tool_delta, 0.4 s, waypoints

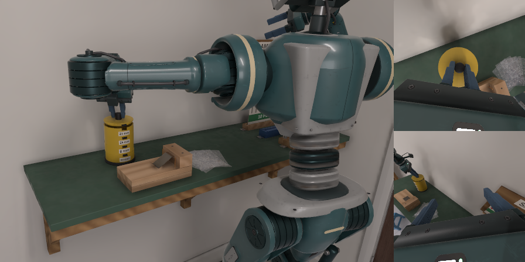R 268 56 1273, -84 40 36, 21 -36 91, 110. L -251 351 1089, -1 88 47, 100 0 2, 22. Base. Camera 524, 2 35 94, 100 -5 0

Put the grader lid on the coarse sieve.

R500500500 L494499514500501500490 B500500500
